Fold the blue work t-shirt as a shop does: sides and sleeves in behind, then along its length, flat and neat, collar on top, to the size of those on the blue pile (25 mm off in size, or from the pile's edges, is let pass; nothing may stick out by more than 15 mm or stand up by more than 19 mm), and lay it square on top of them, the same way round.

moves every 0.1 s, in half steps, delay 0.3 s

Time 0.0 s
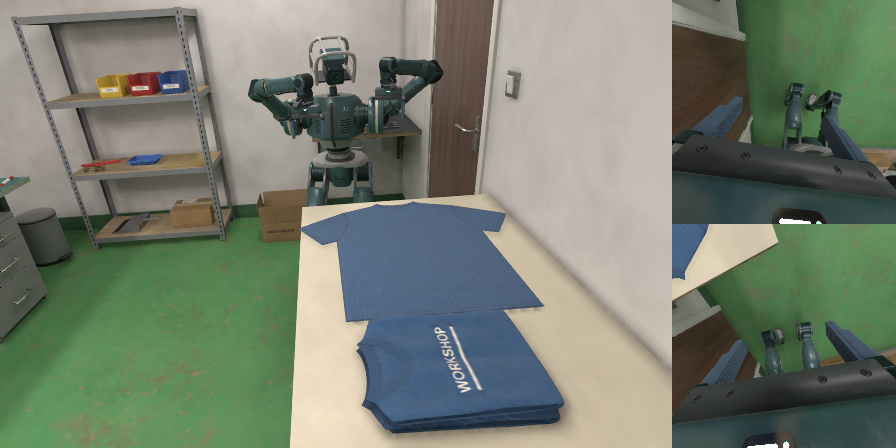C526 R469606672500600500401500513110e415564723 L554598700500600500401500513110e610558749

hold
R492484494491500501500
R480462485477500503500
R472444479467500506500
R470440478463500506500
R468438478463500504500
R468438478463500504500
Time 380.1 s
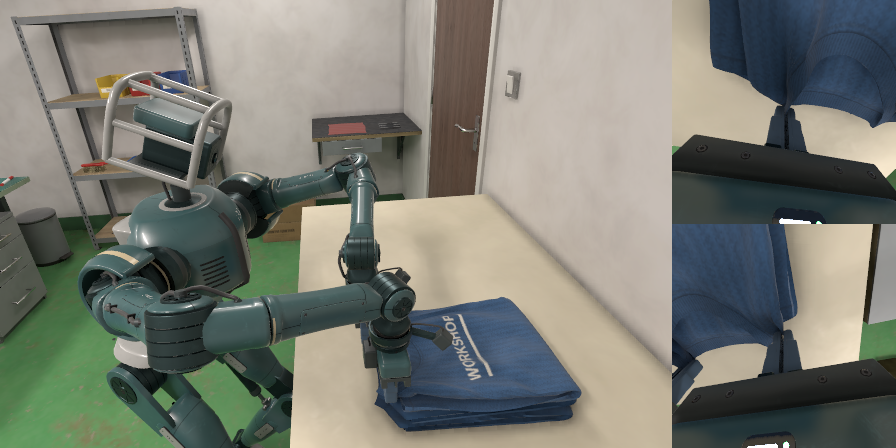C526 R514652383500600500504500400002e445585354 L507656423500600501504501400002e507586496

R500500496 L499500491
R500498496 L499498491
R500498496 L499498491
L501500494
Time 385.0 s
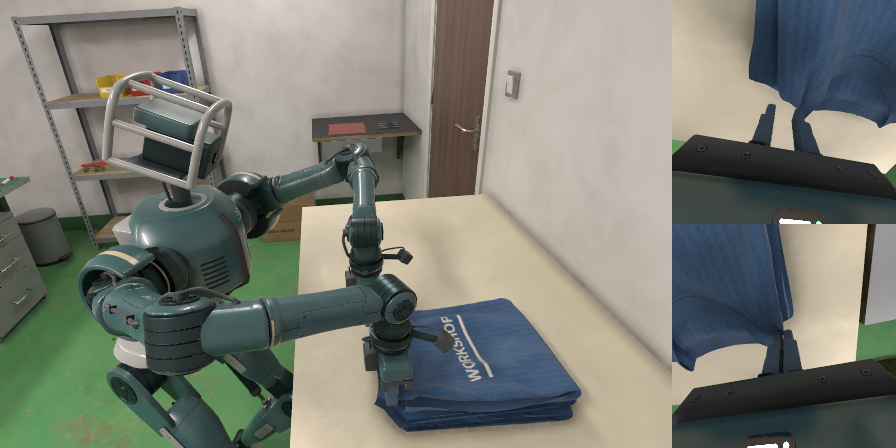C526 R514652382500600500504500400002e445585354 L510649432500600501504500400024e508582505

L503510503
L501510503
L500510500
L500512500
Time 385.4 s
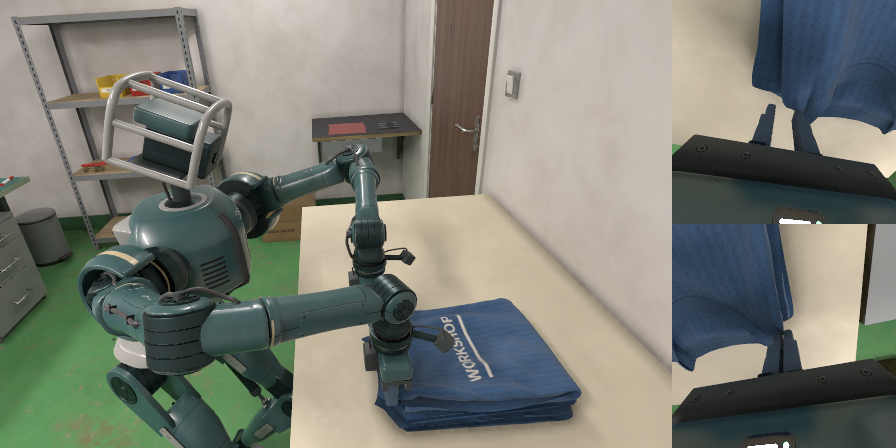C526 R514652382500600500504500400002e445585354 L512651434501600501504501400024e508583507

L500512500
L500510500
L500510500
L500510500
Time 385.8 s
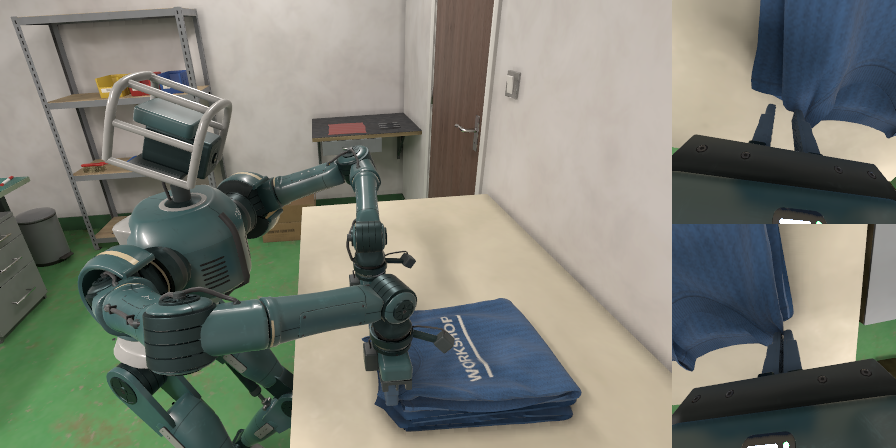C526 R514652382500600500504500400002e445585354 L512653434501600501504501400024e509584507

L500510500
L500510500
L500510500
hold
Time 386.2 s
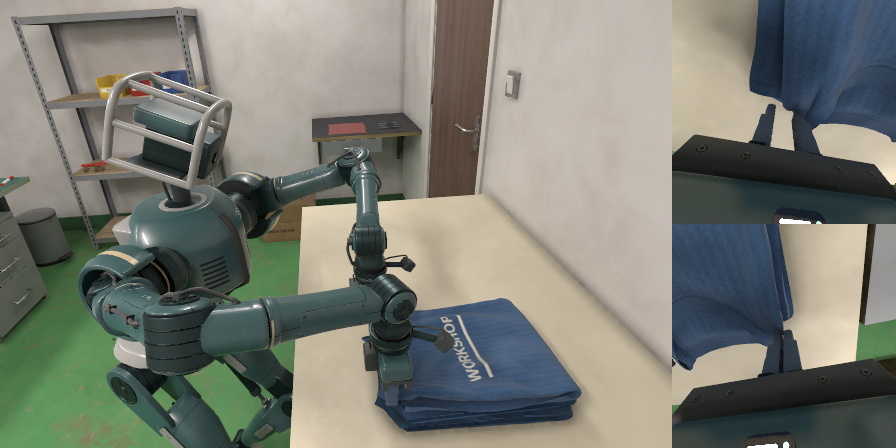C526 R514652382500600500504500400002e445585354 L512655434501600501504501400024e509585507

hold
hold
hold
hold
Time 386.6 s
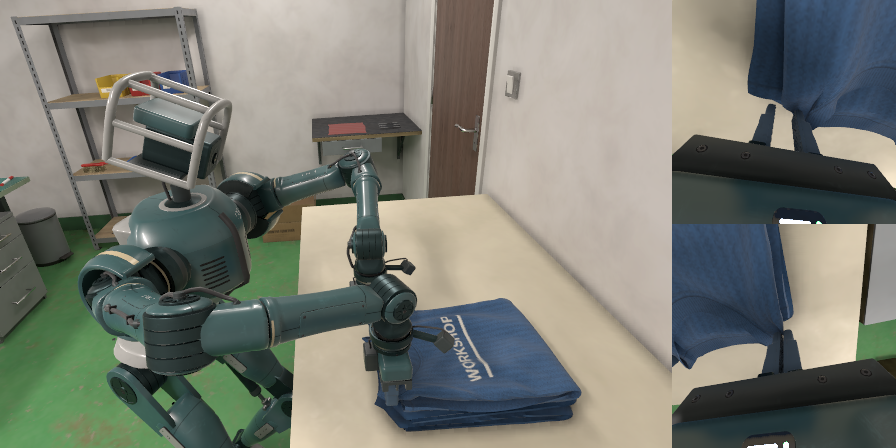C526 R514652382500600500504500400002e445585354 L512657434501600501504501400024e509586507

L500502500499500502497
hold
hold
L500502500500500500496
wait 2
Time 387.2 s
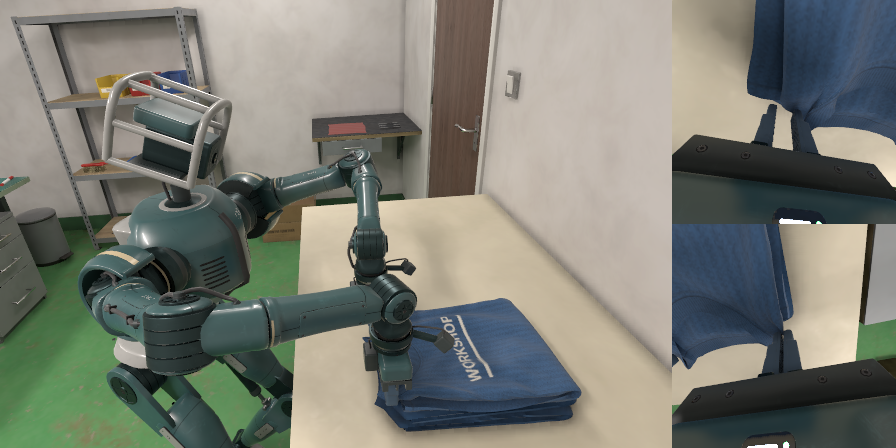C526 R514652382500600500504500400002e445585354 L512657434500600500504500400022e510587507

L500500500500500500496
hold
L500500500500500500497
hold
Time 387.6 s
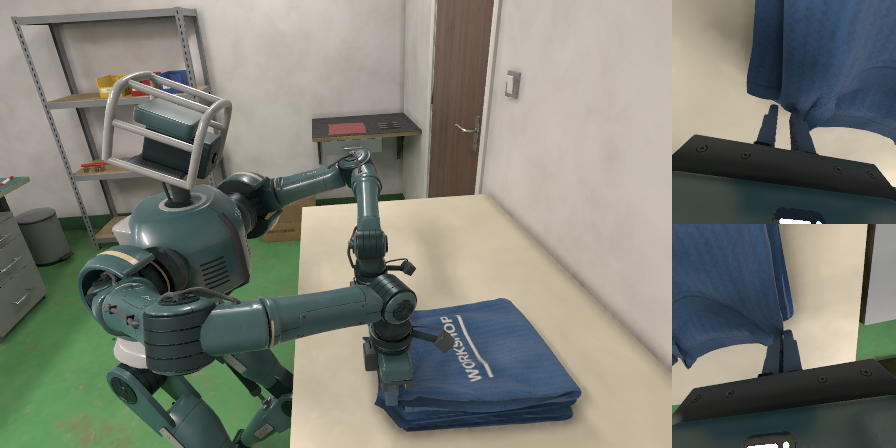C526 R514652382500600500504500400002e445585354 L512657434500600500504500400014e510587507

L500502500500500500497
hold
hold
hold
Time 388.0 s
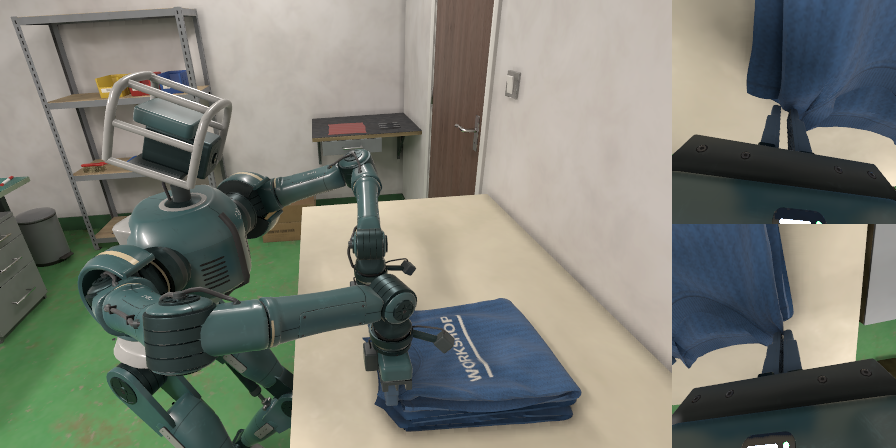C526 R514652382500600500504500400002e445585354 L512657434500600500504500400007e510587507

L500500500500500500497
hold
L500500500500500500505
hold
L500500500500500500495
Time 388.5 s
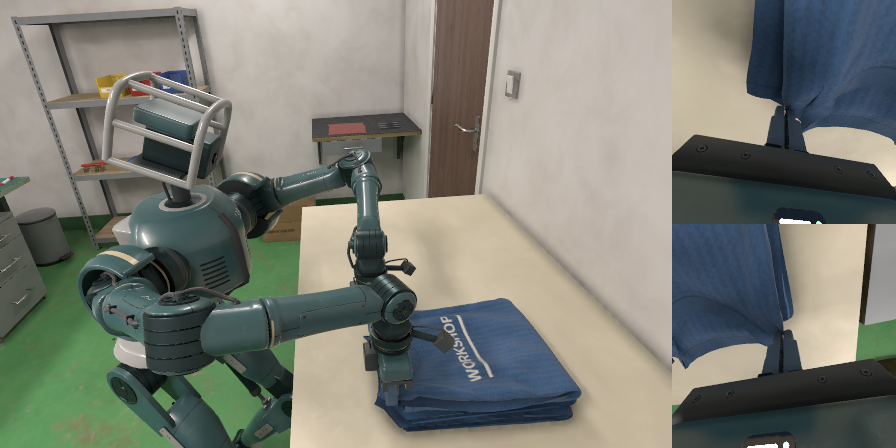C526 R514652382500600500504500400002e445585354 L512657434500600500504500400002e510587507

hold
hold
hold
hold
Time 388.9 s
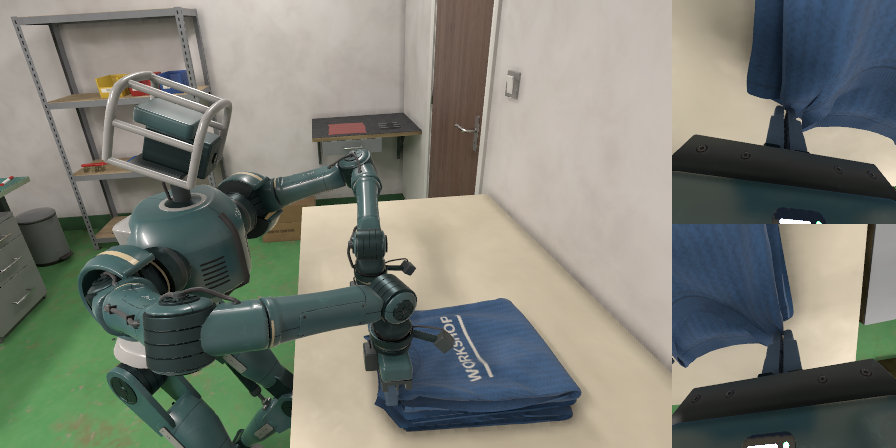C526 R514652382500600500504500400002e445585354 L512657434500600500504500400002e510587507

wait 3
R500498500 L500494500
R500494500 L499488502
R500492500 L499484502
R500492500 L497484501
R500494500 L498482499
R500492500 L500482500
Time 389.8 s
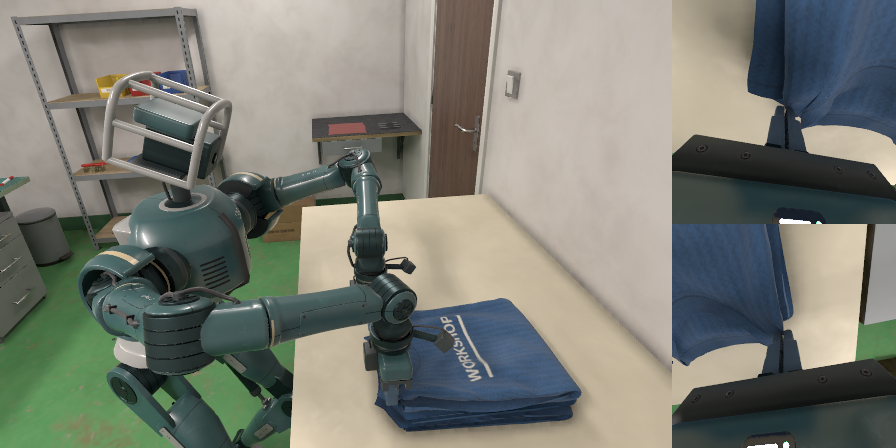C526 R514651382500600500504500400002e445585354 L512656434500600500504500400002e509586507

R500492500 L500484500
R500492500 L500484500
R499494502 L499486502
R499496502 L498488504
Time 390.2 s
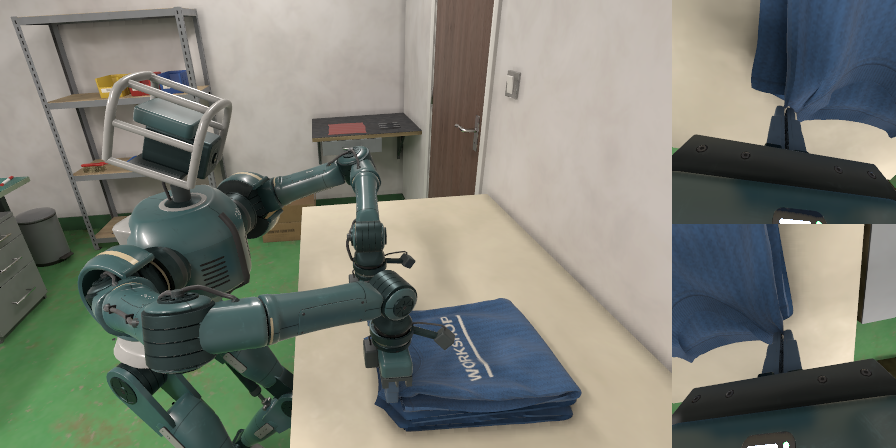C526 R514650382500600500504500400002e444584354 L512652434500600500504500400002e509585508

R498496504 L498490506
R500496504 L499492506
R499498506 L501496507
R499500506 L501500509
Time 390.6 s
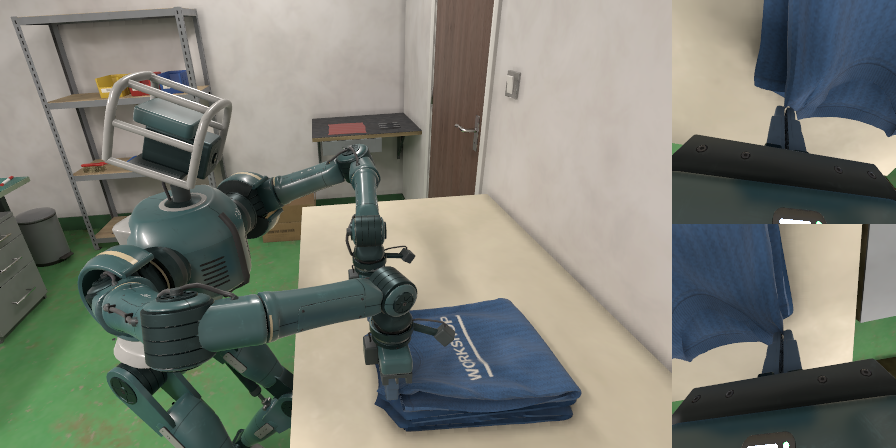C526 R514648382500600500504500400002e444584354 L511649435500600500504500400002e509583509

R499500508 L499500508
R501498509 L499500508
R501498509 L499500508
R501500507 L500500511
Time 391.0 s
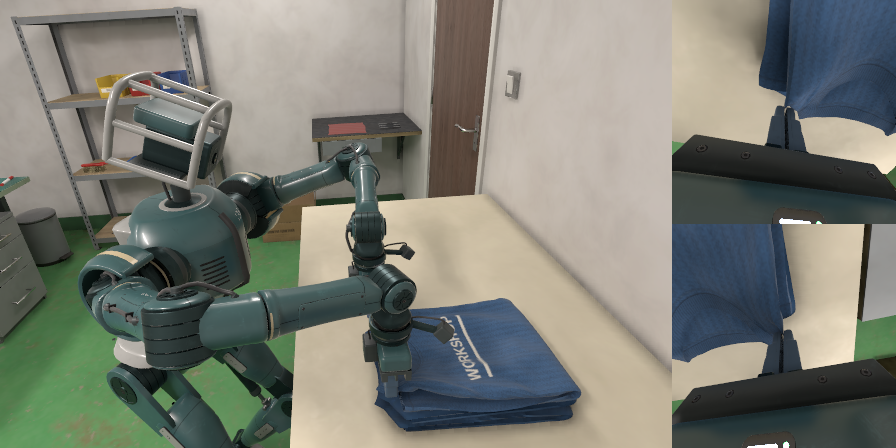C526 R514648383500600500504500400002e444584354 L511649436500600500504500400002e509583510

R499500506 L500498511
R499500508e502492505 L498498510
R499500508 L499500508
R499500506 L499502506
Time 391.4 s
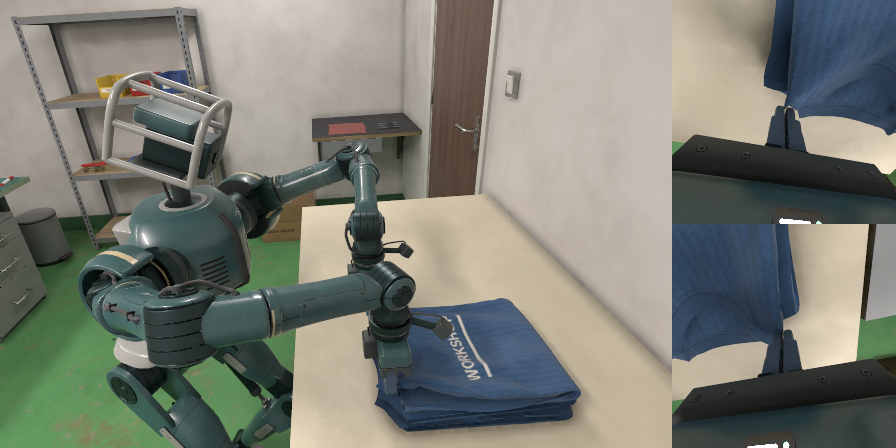C526 R514648385500600500504500400002e445583355 L511649438500600500504500400002e509583512

R501504503 L500504504
R501506503 L501506503
R499508502 L501508503e499496497
R500510500 L500510500
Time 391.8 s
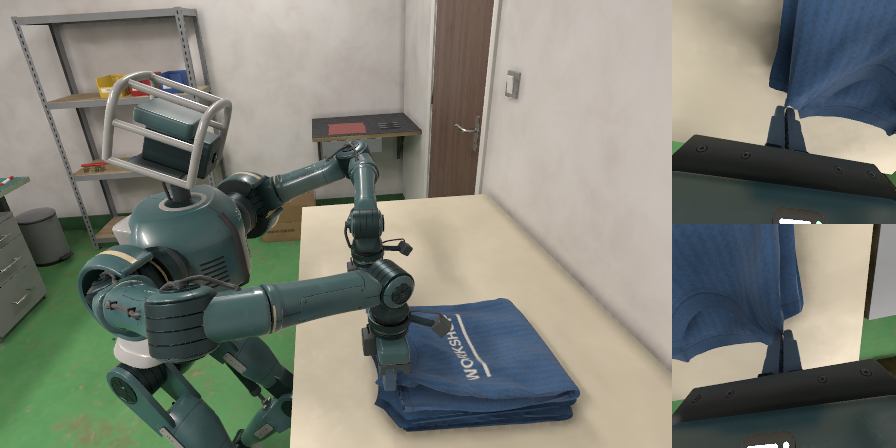C526 R514648386500600500504500400002e445582356 L511648440500600500504500400002e509583514

R501510498 L500510500
R501510498 L500510500
hold
hold
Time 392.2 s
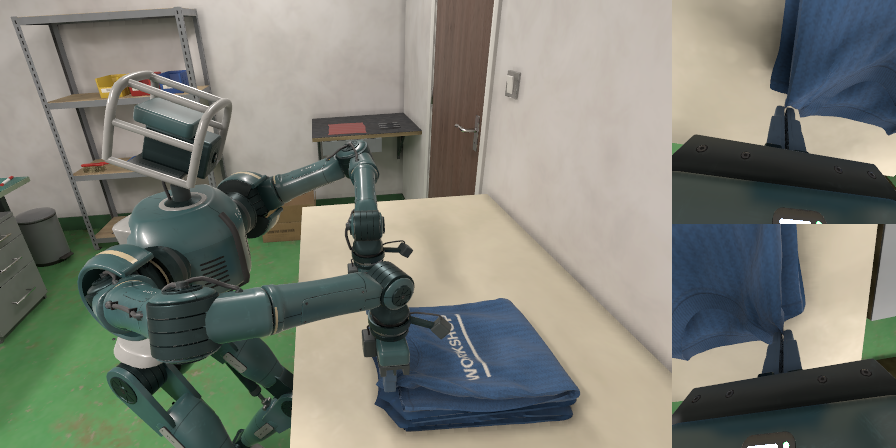C526 R514650387500600500504500400002e446583356 L511650440500600500504500400002e509583514

L500500500
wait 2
R499500497 L499502502
R500502496
R499502493 L499502502
R499504493 L499502502
